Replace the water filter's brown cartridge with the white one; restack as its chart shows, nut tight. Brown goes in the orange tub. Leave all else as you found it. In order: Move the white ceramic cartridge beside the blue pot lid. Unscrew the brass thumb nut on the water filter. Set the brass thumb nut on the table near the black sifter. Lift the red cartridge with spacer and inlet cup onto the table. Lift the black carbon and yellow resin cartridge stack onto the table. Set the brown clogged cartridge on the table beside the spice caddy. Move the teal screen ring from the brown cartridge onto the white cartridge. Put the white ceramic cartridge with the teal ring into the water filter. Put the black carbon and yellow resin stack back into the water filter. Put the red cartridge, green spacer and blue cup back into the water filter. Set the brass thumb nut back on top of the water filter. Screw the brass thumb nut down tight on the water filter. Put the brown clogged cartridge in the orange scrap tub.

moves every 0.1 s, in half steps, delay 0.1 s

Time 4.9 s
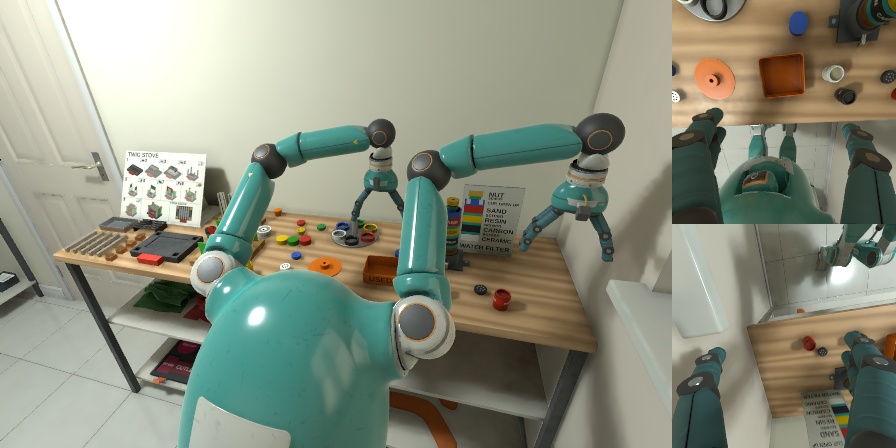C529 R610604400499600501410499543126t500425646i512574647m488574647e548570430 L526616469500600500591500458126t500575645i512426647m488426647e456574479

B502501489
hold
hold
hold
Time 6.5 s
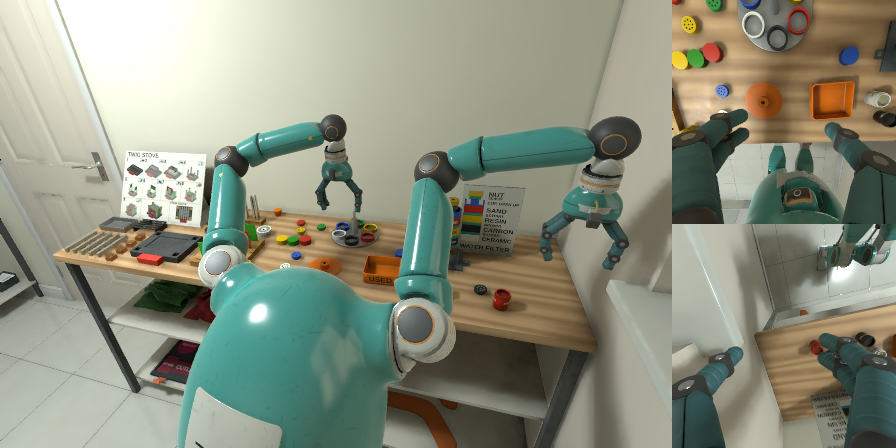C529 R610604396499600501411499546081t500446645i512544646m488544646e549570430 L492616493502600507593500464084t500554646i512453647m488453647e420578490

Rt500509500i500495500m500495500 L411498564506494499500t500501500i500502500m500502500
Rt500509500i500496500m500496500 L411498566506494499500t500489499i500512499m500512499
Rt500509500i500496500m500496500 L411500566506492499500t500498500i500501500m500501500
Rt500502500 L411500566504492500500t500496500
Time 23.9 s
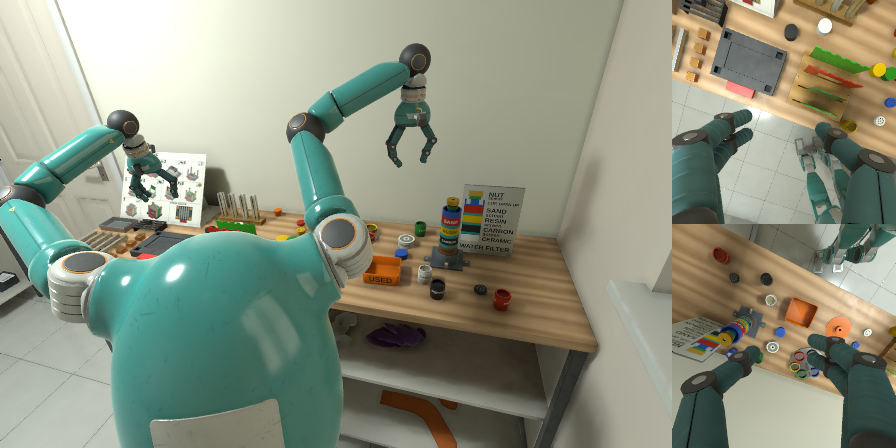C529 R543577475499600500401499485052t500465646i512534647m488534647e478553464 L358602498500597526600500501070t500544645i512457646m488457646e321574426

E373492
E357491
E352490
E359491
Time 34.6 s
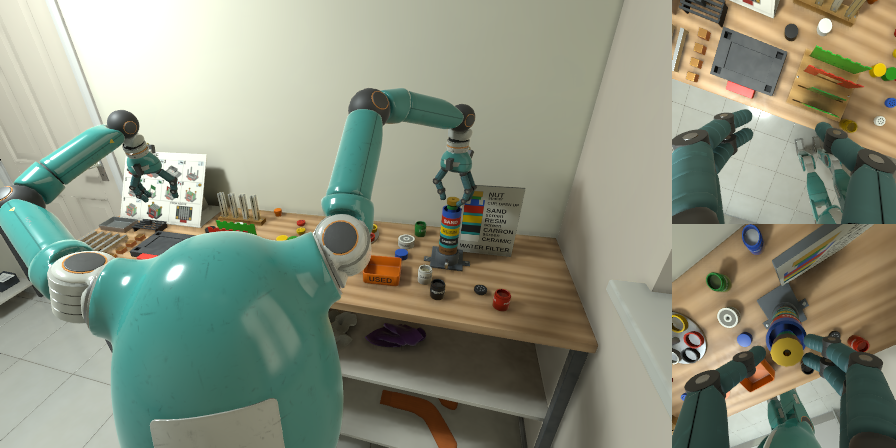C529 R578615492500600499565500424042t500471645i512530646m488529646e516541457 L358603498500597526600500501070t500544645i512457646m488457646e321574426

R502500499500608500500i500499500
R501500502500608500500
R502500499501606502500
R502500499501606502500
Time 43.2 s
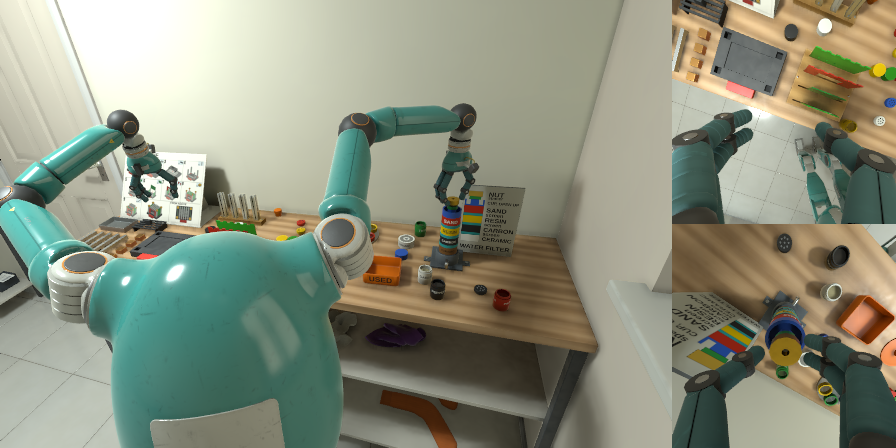C529 R579615492500600500402500482043t500470645i512530647m488530647e509557468 L358602498500597526600500501070t500544645i512457646m488457646e321574426

R500500497500608500500
R499500498500608500500
R499500498501608502500
R500500500501608502500
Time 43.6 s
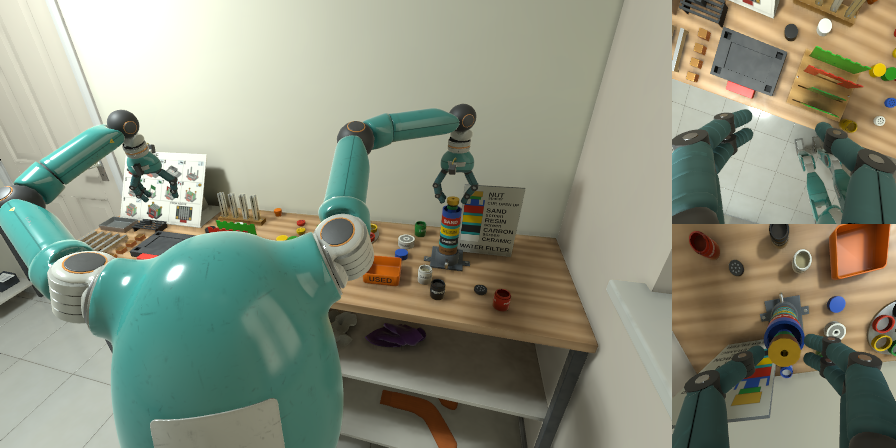C529 R579615492500600500413500550043t500470645i512530647m488530647e508562470 L358602498500597526600500501070t500544645i512457646m488457646e321574426

R500500500500608500500e499514506
R500500500500608500500
R499500498500608500500
R499500498501608502500
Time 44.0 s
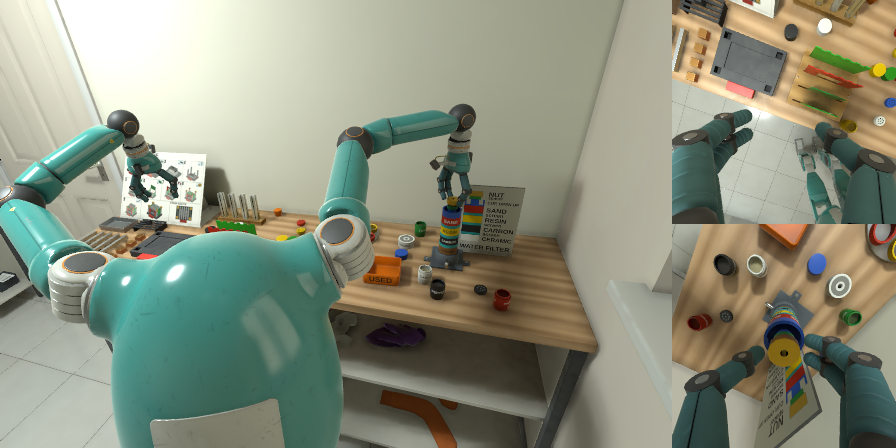C529 R579615492500600500475500597043t500470645i512530647m488530647e508565472 L358602498500597526600500501070t500544645i512457646m488457646e321574426

R497500500501608502500
R498500501500606500500
R498500501500606500500
R498500501500600500500
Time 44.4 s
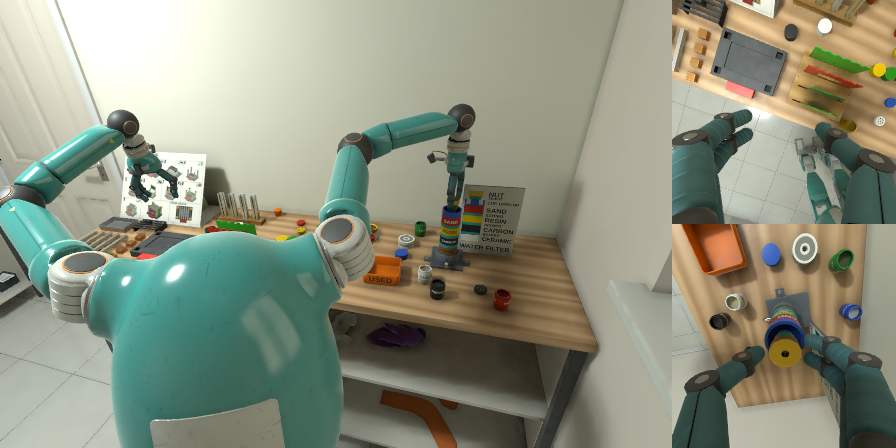C529 R579615492500600500551500586043t500470645i512530647m488530647e508570473 L358602498500597526600500501070t500544645i512457646m488457646e321574426

R500500500500564500500
R500502500500524500500
R500500500
hold
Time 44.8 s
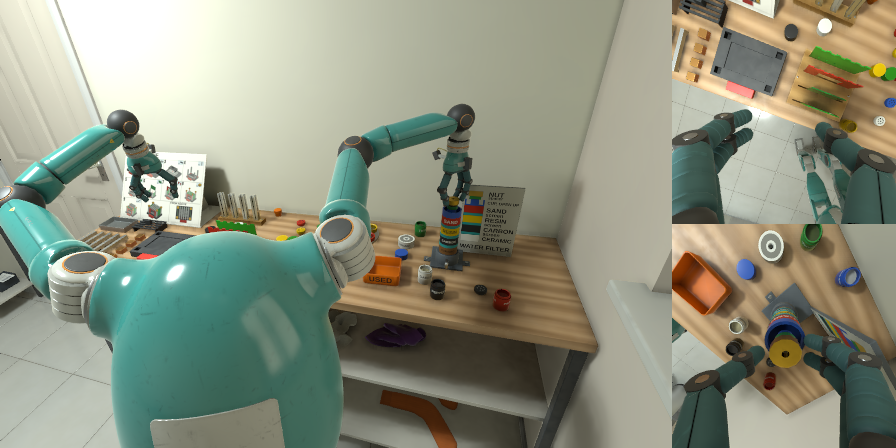C529 R578615492500600500580500560043t500470645i512530647m488530647e508572474 L358602498500597526600500501070t500544645i512457646m488457646e321574426

Rt500503501i500495500m500495500
R500500500500498500500t500504501
R500500500500494500500t500504500i500495500m500494500
R500500500500492500500t500506500i500495500m500494500
R500500500500490500500t500506500i500495500m500494500
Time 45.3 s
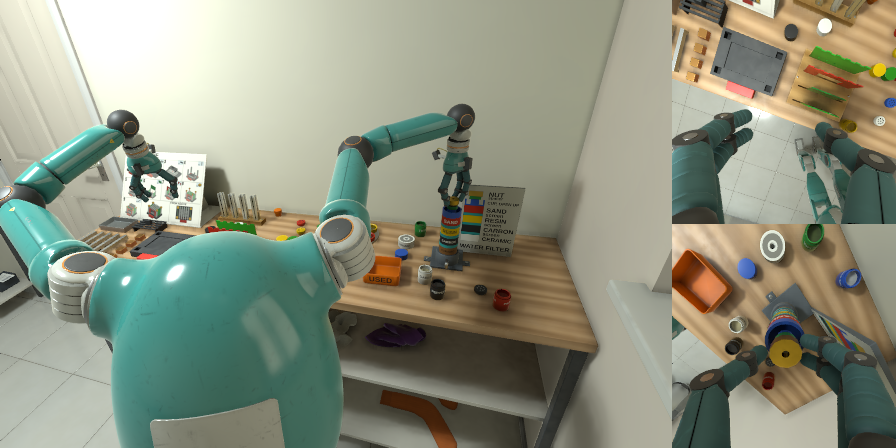C529 R578615492500600500578500563033t500474646i512525647m488524647e508572474 L358602498500597526600500501070t500544645i512457646m488457646e321574426

R500500500500482500500i500495500m500499500
R500500500500470500500t500500499i500498500
R500500500500440500500t500506498i500496499m500494498
R500500500500410500500t500512496i500492497m500489497e498480494
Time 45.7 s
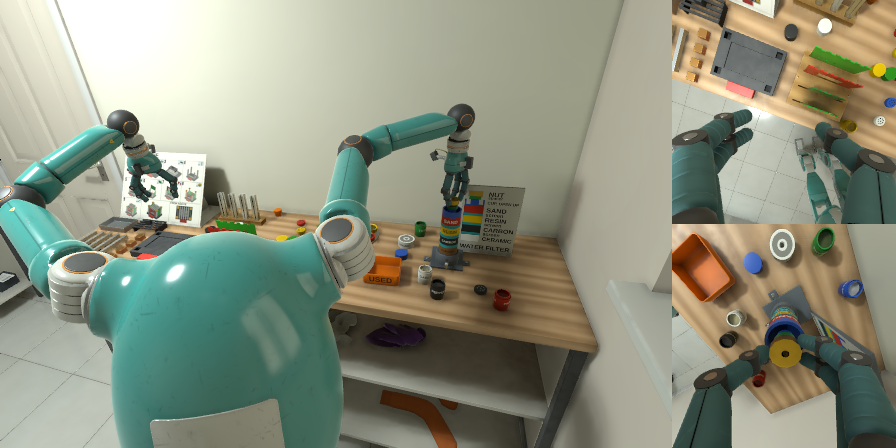C529 R578615492500600500559500581030t500476646i512523647m488524647e508571473 L358602498500597526600500501070t500544645i512457646m488457646e321574426

R502500499500396500500i500492497
R503500500500394500500t500512496
R503500500500392500500t500513496
R503500500500392500500t500514495i500492498m500489497
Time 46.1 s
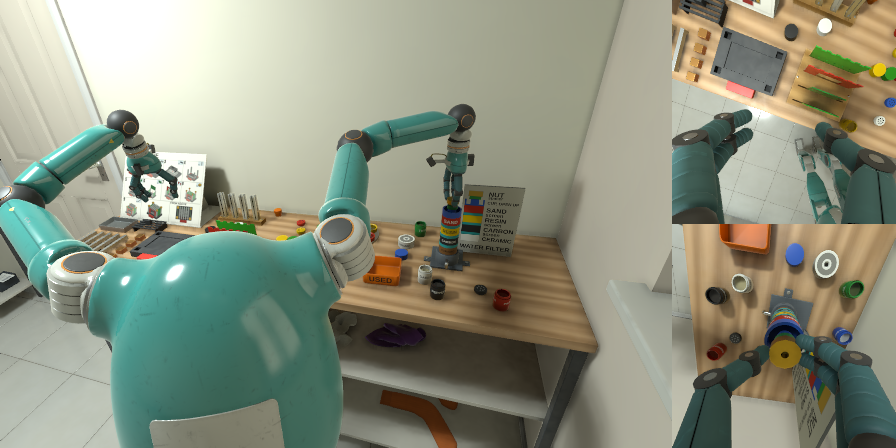C529 R578615491500600500486500599028t500477646i512521646m488522647e508567472 L358602498500597526600500501070t500544645i512457646m488457646e321574426

R504500502500392500500t500516494i500491497m500488496
R502498503499392498500t500517494e501476492
R502498503500392497500t500516494
R501498504500392500500m500488496
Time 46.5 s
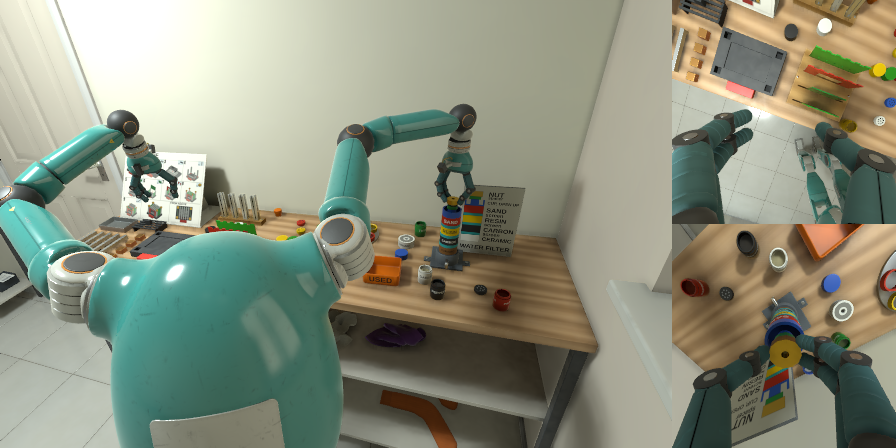C529 R579615491500600500419500559027t500477645i512521646m488522647e508562471 L358602498500597526600500501070t500544645i512457646m488457646e321574426

R501498504500392500500
R501498504500392500500
R499498506500392500500e505472486
R499498506500392500500
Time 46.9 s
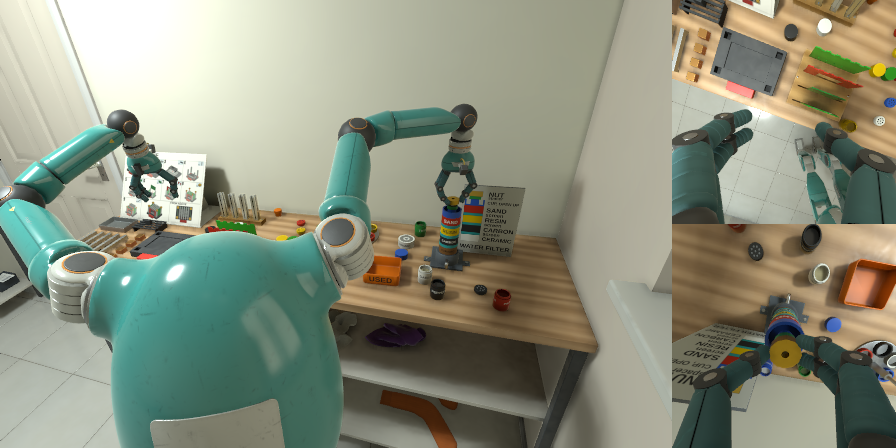C529 R579615491499600500401499484027t500477645i512521646m488522647e509558468 L358602498500597526600500501070t500544645i512457646m488457646e321574426

R498498504502392499500
R496498505502392499500
R496498505500392500500
R495498504500392500500e510470483
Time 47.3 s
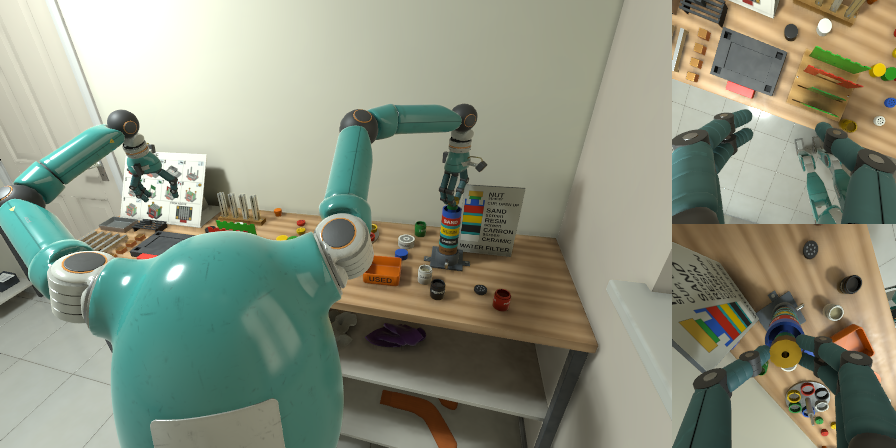C529 R579615492499600500442500418027t500477645i512521646m488522647e510553466 L359602498500597526600500501070t500544645i512457646m488457646e321574426

R495498504500392500500
R495498504500392500500
R494498502502392499500
R496498501502392499500
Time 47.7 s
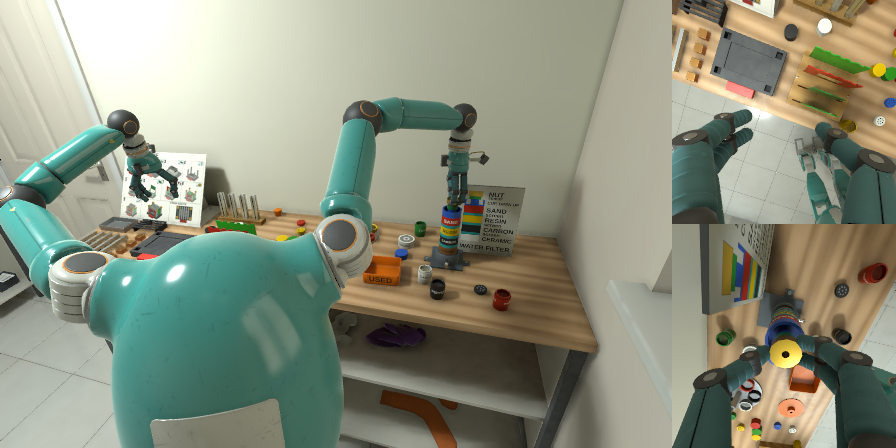C529 R579615492500600500518500402027t500478645i512521646m488522647e512547462 L359602498500597526600500501070t500544645i512457646m488457646e321574426

R496498501500392500500e517470475
R496498501500392500500
R496498498500392500500
R496498498500392500500
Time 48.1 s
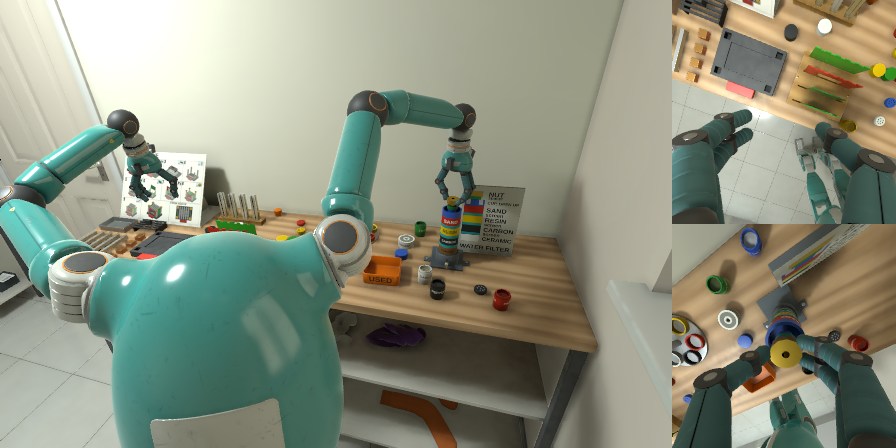C529 R579615492500600500583500444027t500478645i512521646m488522647e516541456 L359602498500597526600500501070t500544645i512457646m488457646e321574426

R498498497500394500500
R498498497500400500500
R499498498500436500500
hold
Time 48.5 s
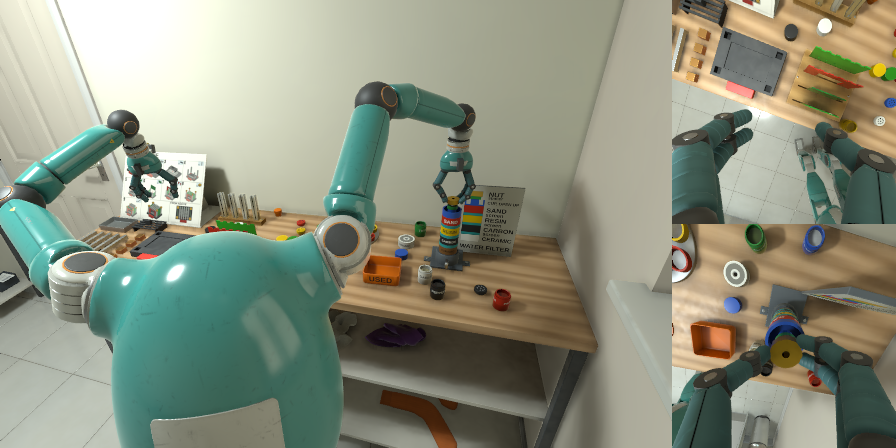C529 R578615492500600500600500507027t500478645i512521646m488522647e520536451 L359602498500597526600500501070t500544645i512457646m488457646e321574426

hold
R499498498500500500500
hold
Rt500511496i500492498m500490497
R500498500500504500500t500504499i500497499m500497499
R500498500500508500500t500499500i500501500m500501500
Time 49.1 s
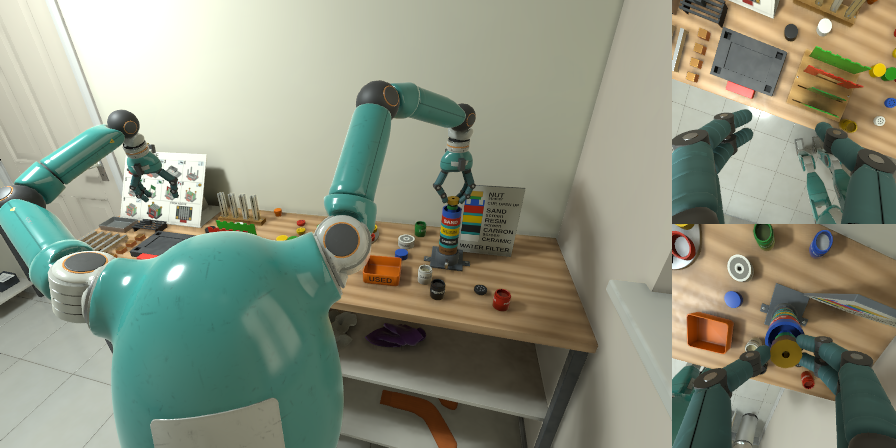C529 R578615492500600500600500509027t500478645i512521646m488523647e520536451 L359602498500597526600500501070t500544645i512457646m488457646e321574426

R499498498500516500500t500498500i500502500m500502500
R499498498500532500500t500497500i500503500m500503500
R500500500500564500500t500496500i500504500m500504500
R500500500500592500500t500495500i500506500m500505500
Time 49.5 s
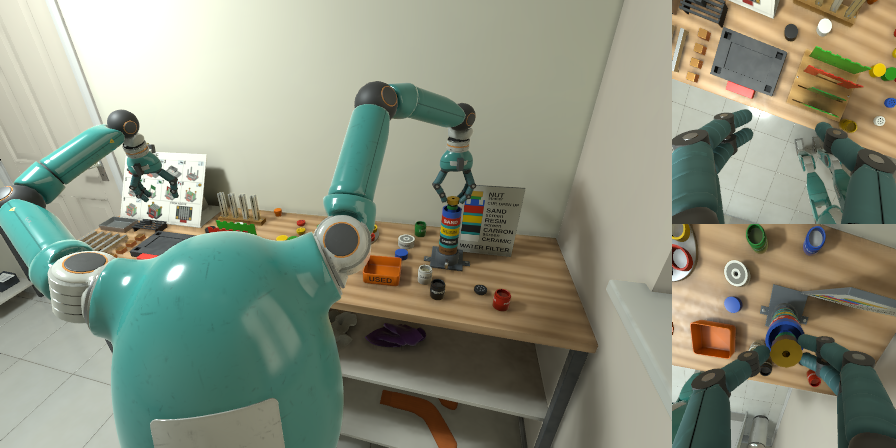C529 R578615492500600500599500489033t500475645i512524646m488526647e518538454 L358602498500597526600500501070t500544645i512457646m488457646e321574426

R501500502500604500500t500495500m500503500
R501500502501606502500t500497500i500503500
R501500502501608502500e487524522
R501500502500608500500
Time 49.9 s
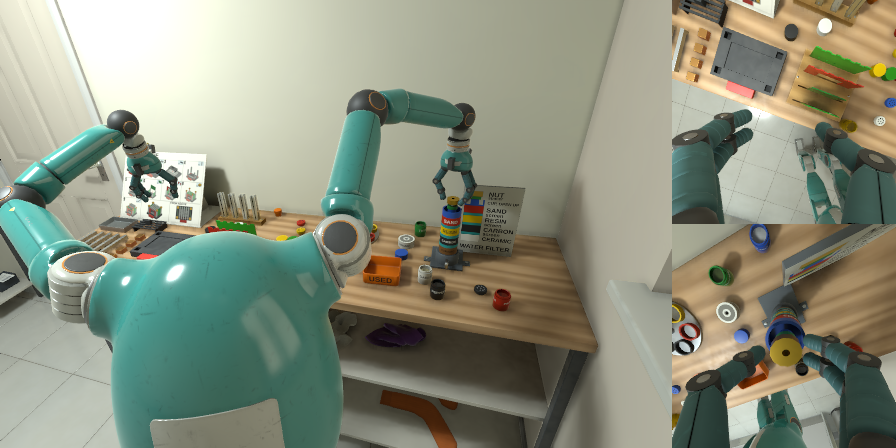C529 R578615492500600500572500430042t500470645i512529647m488529647e514542458 L358602498500597526600500501070t500544645i512457646m488457646e321574426

R501500502500608500500
R503502500500608500500
R503500500500608500500
R502500499501608502500
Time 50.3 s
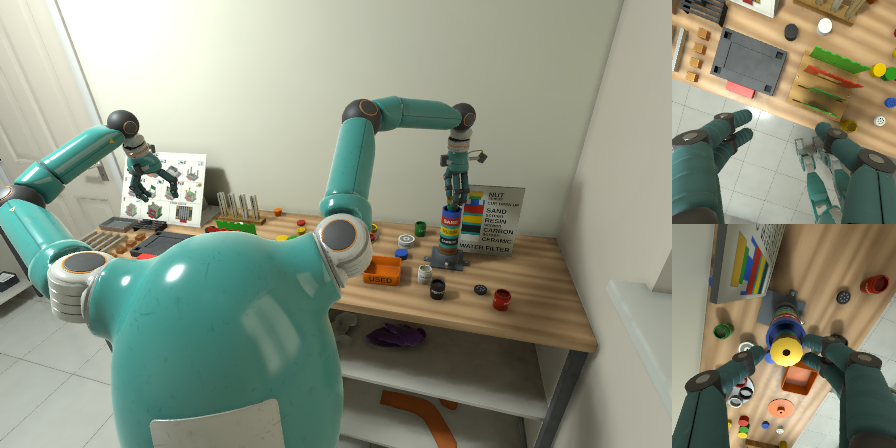C529 R579615492500600500489500401042t500470645i512529647m488529647e511550464 L358603498500597526600500501070t500544645i512457646m488457646e321574426

R502500499501608502500
R502500499500606500500
R500500500500606500500e492524513
R499502498501608502500
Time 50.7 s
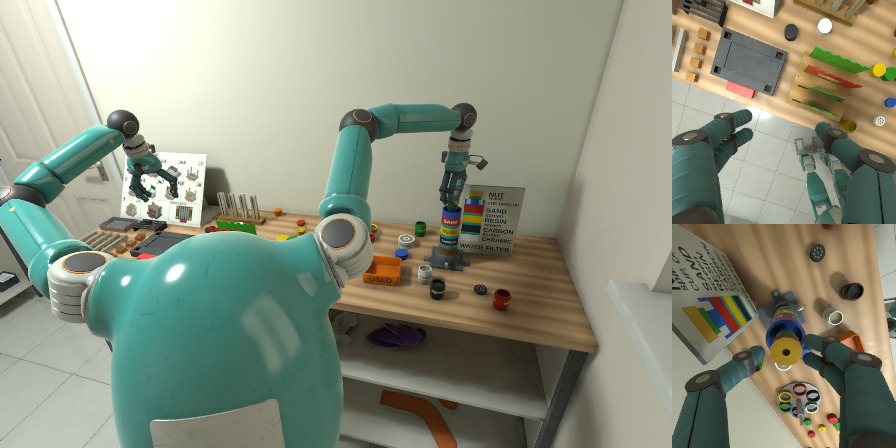C529 R579614492500600500428500430042t500470645i512529647m488529647e510554467 L358602498500597526600500501070t500544645i512457646m488457646e321574426

R500500497501608502500
R502502499500608500500
R500500500500608500500
R499500498501608502500
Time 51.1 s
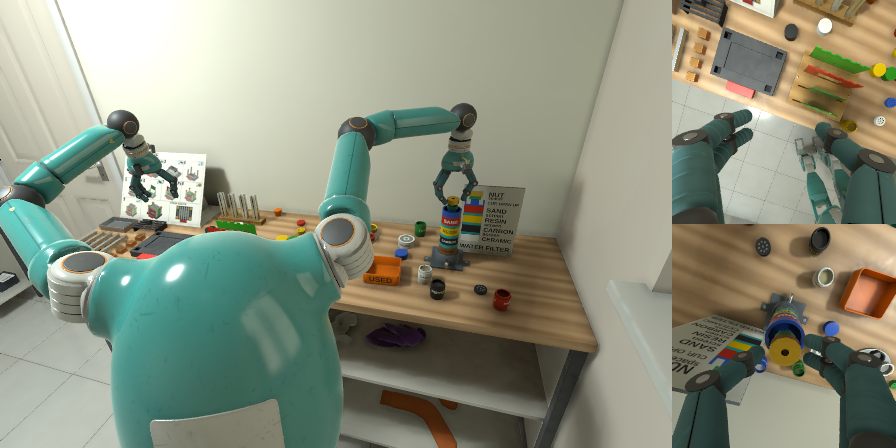C529 R579615492500600500401500513042t500470645i512529647m488529647e508561470 L358602498500597526600500501070t500544645i512457646m488457646e321574426

R499500498501608502500
R499500498500608500500e498516507
R500500500500608500500
R499500498501608502500
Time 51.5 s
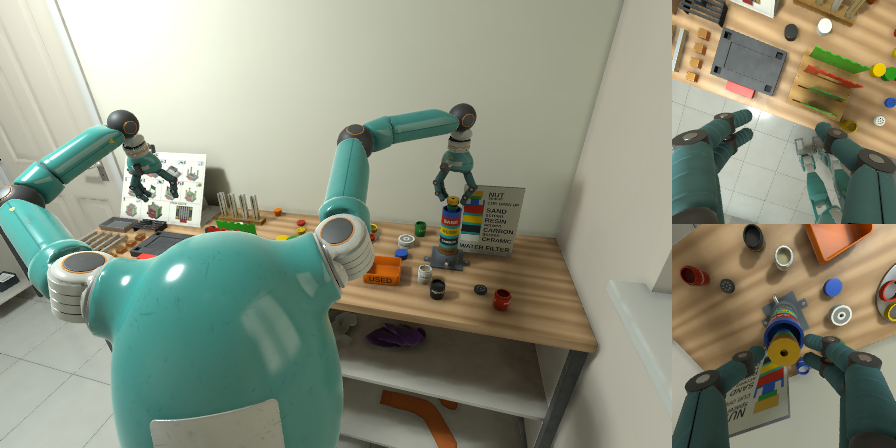C529 R579615492500600500432500574042t500470645i512529647m488529647e508564471 L358602498500597526600500501070t500544645i512457646m488457646e321574426

R499500498501608502500
R500500500500608500500
R498500501500608500500
R498500501501608502500
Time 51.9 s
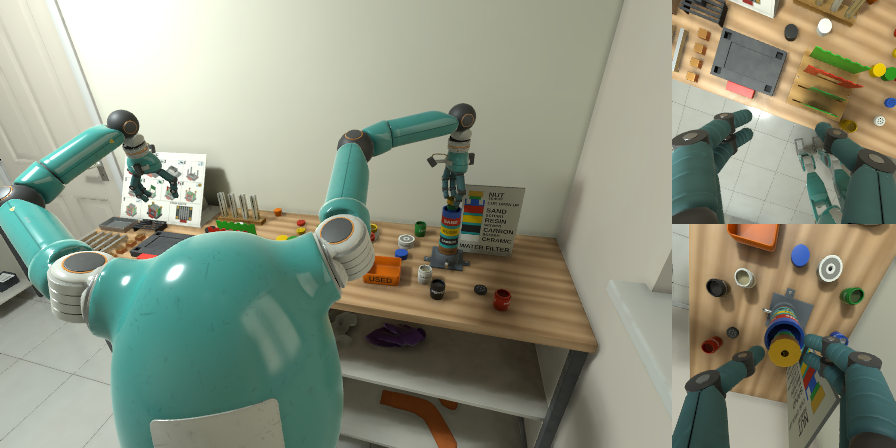C529 R579615492501600500506500600042t500470645i512529647m488529647e508568473 L358602498500597526600500501070t500544645i512457646m488457646e321574426

R498500501501608502500
R500500500500602500500
R500502500500564500500
R500500500500524500500
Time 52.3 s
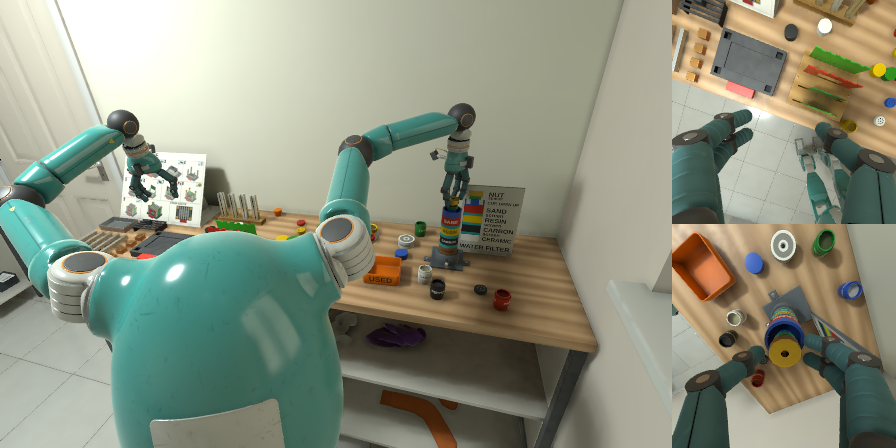C529 R579615492500600500574500567042t500470645i512529647m488529647e508572474 L358602498500597526600500501070t500544645i512457646m488457646e321574426

hold
hold
R500500500500496500500t500504500i500496500m500495500
R500500500500494500500t500505500i500495500
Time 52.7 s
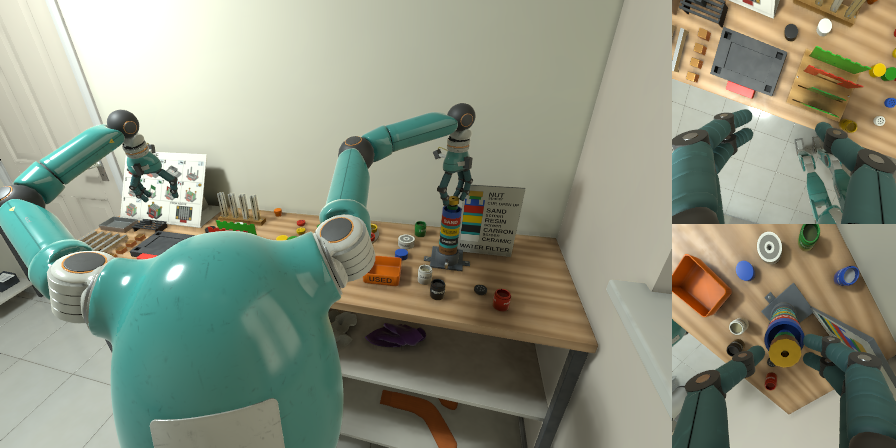C529 R579615492500600500581500559042t500470645i512529647m488529647e508572474 L358602498500597526600500501070t500544645i512457646m488457646e321574426

R500500500500492500500m500494500
R500500500500490500500t500505500i500495500m500494500
R500500500500482500500t500505500i500495500m500494500
R500500500500470500500t500505500i500495500m500494500
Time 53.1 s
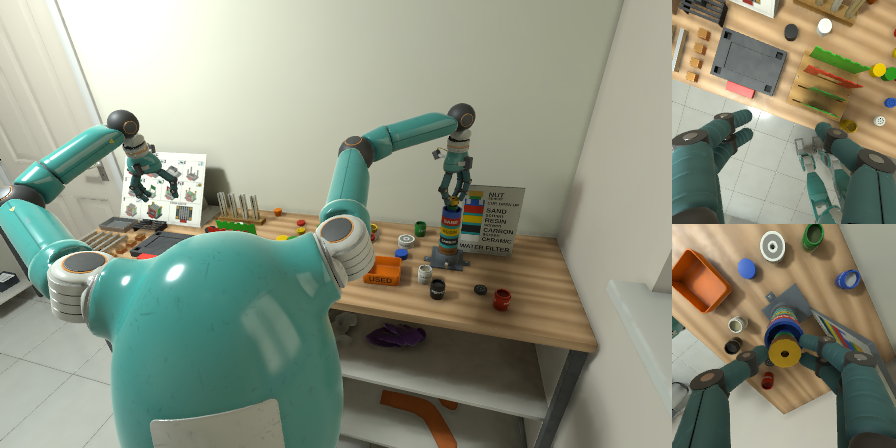C529 R579615492500600500577500564031t500475645i512524646m488523647e508572474 L358602498500597526600500501070t500544645i512457646m488457646e321574426

R500500500500440500500t500499500i500495500m500500499e498486497
R502500499500410500500t500503499i500498500m500496499
R502500499500396500500t500509497i500494498m500492497
R502500499500392500500t500516495i500491497m500488497
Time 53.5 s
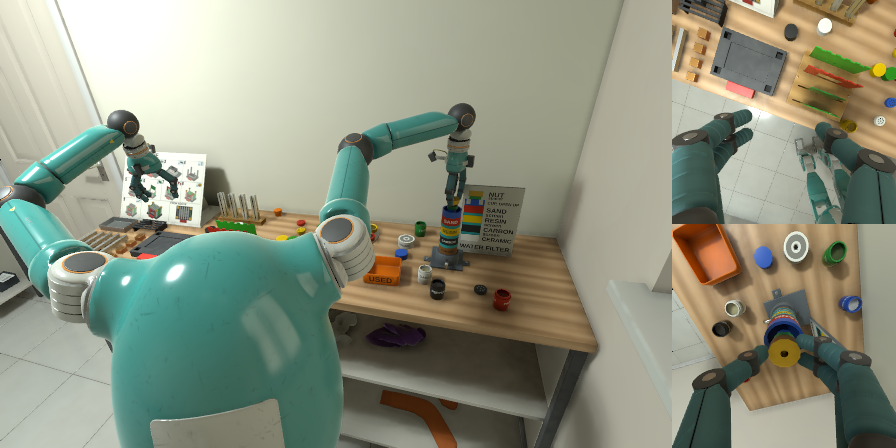C529 R579615492500600500545500589030t500475646i512521647m488522647e508570473 L358602498500597526600500501070t500544645i512457646m488457646e321574426

R500500500500392500500t500512496i500493497m500491497
R500500500499392498500e500476493
R501500502499392498500
R501498502500392500500i500493498
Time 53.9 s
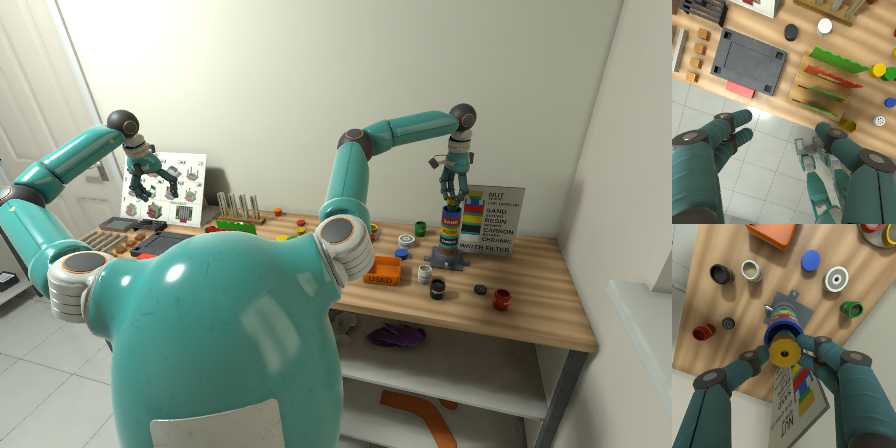C529 R579615492500600500468500595027t500477645i512521646m488521647e508566472 L358602498500597526600500501070t500544645i512457646m488457646e321574426

R501498502500392500500
R501498502500392500500
R501498502499390498500
R501498502499390498500t500513496i500491497m500490497
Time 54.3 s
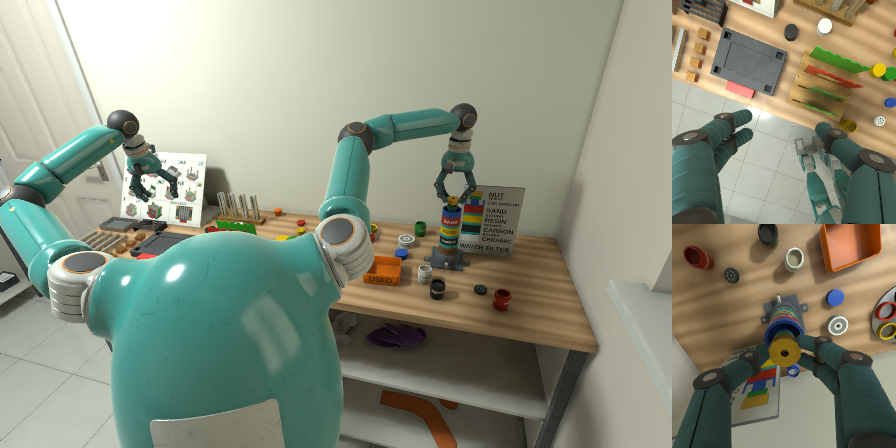C529 R579615492499600500406499534027t500477645i512521646m488521647e509561470 L358602498500597526600500501070t500544645i512457646m488457646e321574426

R500498503500392500500t500514495i500490497m500489497e503474488
R500498503500392500500t500512496i500491497m500490497
R500498503500392500500t500514495i500490497m500489497
R500498503502392499500t500515494i500489496m500487496
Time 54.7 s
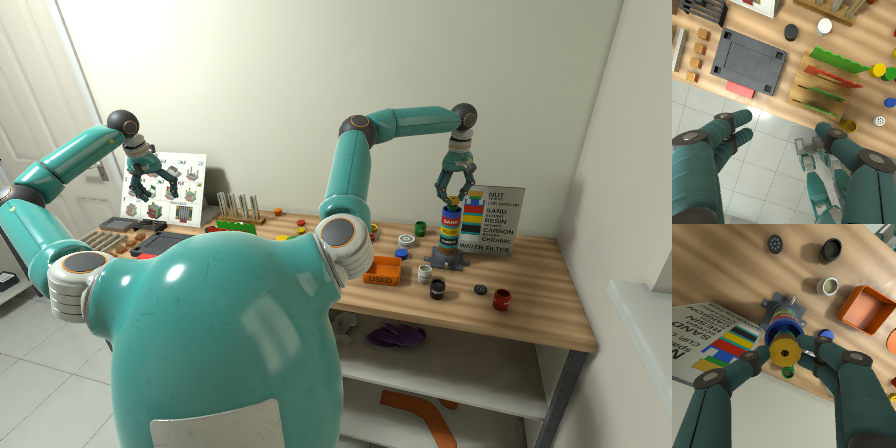C529 R579615492499600500410499456027t500477645i512521646m488521647e510556467 L359602498500597526600500501070t500544645i512457646m488457646e321574426

R500498503502392499500e505470484
R500498503499392498500t500515495
R498498501499392498500
R497498502502392499500
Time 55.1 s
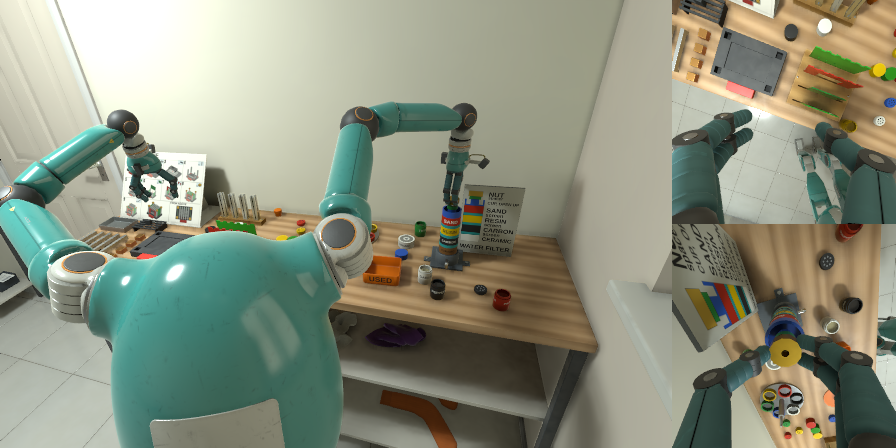C529 R579615492499600500460499409027t500478645i512521646m488521647e511551465 L358602498500597526600500501070t500544645i512457646m488457646e321574426

R498498501500392500500e511466477
R498498501500392500500t500513496i500489497m500488497
R498498501500392500500t500514495i500488497m500487496
R497498500502392499500t500513495i500490497m500488496
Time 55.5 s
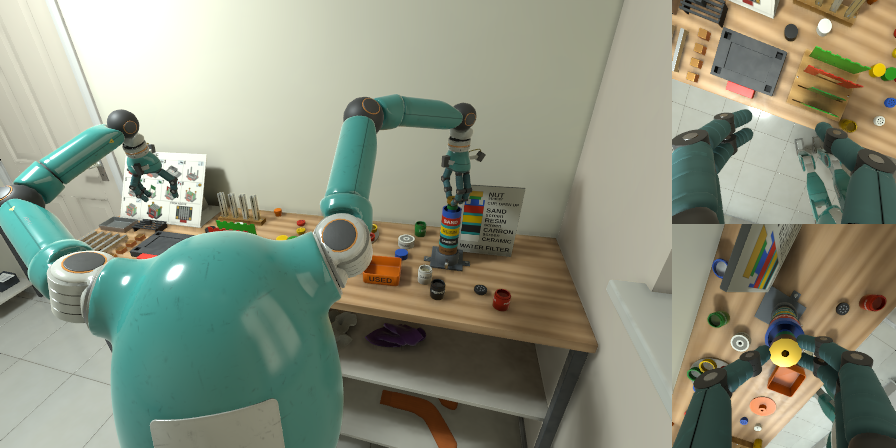C529 R579615492500600499546500411027t500478645i512521646m488522647e514544460 L359602498500597526600500501070t500544645i512457646m488457646e321574426

R497498500502392499500t500515495i500488497m500487496
R497498500500392500500t500512496i500490497m500489497
R499498498500394500500t500514495i500489496m500487496
R499498498500400500500i500488496e523474468
